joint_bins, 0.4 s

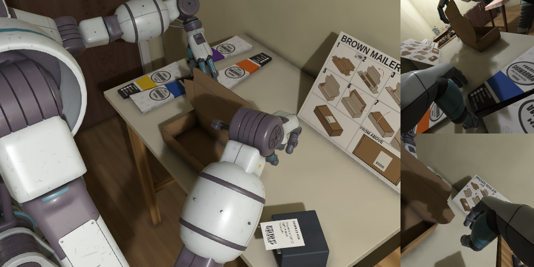R joints 7 32 7 133 36 -78 5, 532 -298 984, 16 5 -99, 95 25 17, 26, tips 21 35 153, 30 81 154, 6 82 155. L joints 54 32 -36 63 84 -88 -88, 720 272 828, -1 -2 -100, 15 99 -2, 96, tips 21 0 153, 30 -116 155, 5 -117 154. Torso joints 548. Base. Camera -53 -816 1762, 42 61 -67, 79 -61 -7

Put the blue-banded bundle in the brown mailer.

129 128 128 128 128 128 128 56 128 128 128 128 128 128 128 128 128 127 127 128 124 127 129 125 207 128 128 128 128 128 128 128 128 128 128 128 128 128
